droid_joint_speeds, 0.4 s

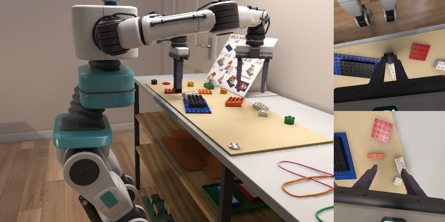R joints 101 22 -99 66 101 -90 -19, 571 -148 951, 0 0 -100, 89 -46 0, 77. L joints 96 31 -91 119 96 -90 -93, 357 86 927, 0 0 -100, 1 100 0, 24. Torso joints 330. Base. Camera -67 -1140 1204, 28 91 -29, 96 -29 1

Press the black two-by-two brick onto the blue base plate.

[0.00, 0.00, 0.00, 0.00, 0.00, 0.00, 0.00, 0.39, 0.15, -0.72, 0.01, -0.56, 0.17, 0.02, 1.52, 0.89, -0.002, 0.000, 0.000, 0.000]
